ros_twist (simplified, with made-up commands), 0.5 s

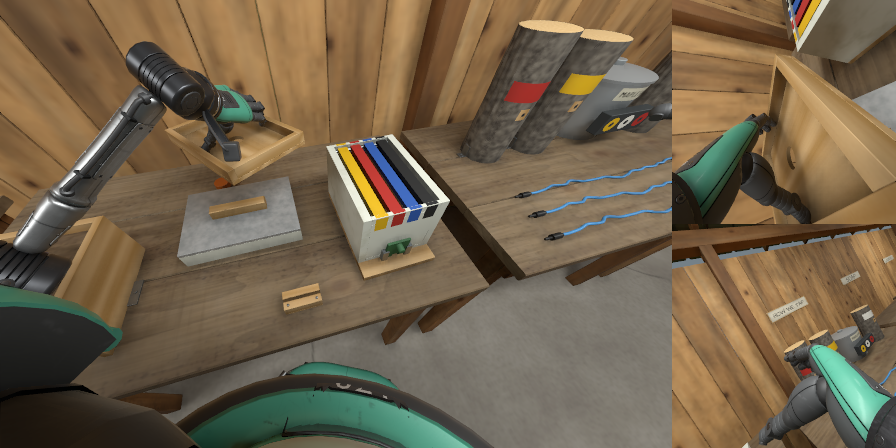R 447 -319 400, 65 74 -20, 75 -57 34, 96, tips 15 -12 123, 21 106 124, 4 106 125, -13 107 122, -28 104 102. L 527 329 228, 29 58 -76, -87 49 3, 96, tips 17 16 119, 21 -127 109, 4 -126 111, -12 -129 107, -30 -122 88. Base. Head 10 47. Camera 109 14 495, 61 12 -78, 17 -99 -1

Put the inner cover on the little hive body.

right_twist: {linear: {x: 0.000, y: 0.000, z: 0.000}, angular: {x: 0.00, y: 0.00, z: 0.00}}
right_gripper: {position: 0.096}
right_thumb: {thumb_x: 0.000, thumb_y: 0.000, thumb_z: 0.000}
right_index: {index_x: 0.000, index_y: 0.000, index_z: 0.000}
right_middle: {middle_x: 0.000, middle_y: 0.000, middle_z: 0.000}
right_ring: {ring_x: 0.000, ring_y: 0.000, ring_z: 0.000}
right_little: {little_x: 0.000, little_y: 0.000, little_z: 0.000}
left_twist: {linear: {x: 0.008, y: -0.258, z: -0.006}, angular: {x: 0.00, y: -0.01, z: -0.58}}
left_gripper: {position: 0.096}
left_thumb: {thumb_x: 0.000, thumb_y: 0.000, thumb_z: 0.000}
left_index: {index_x: 0.000, index_y: -0.002, index_z: 0.000}
left_middle: {middle_x: 0.000, middle_y: 0.000, middle_z: 0.000}
left_ring: {ring_x: 0.000, ring_y: 0.000, ring_z: 0.000}
left_little: {little_x: 0.000, little_y: 0.000, little_z: 0.000}
cmd_vel: {linear: {x: 0.000, y: 0.000}, angular: {z: 0.000}}
head: {pan: 0.00, tilt: 0.00}
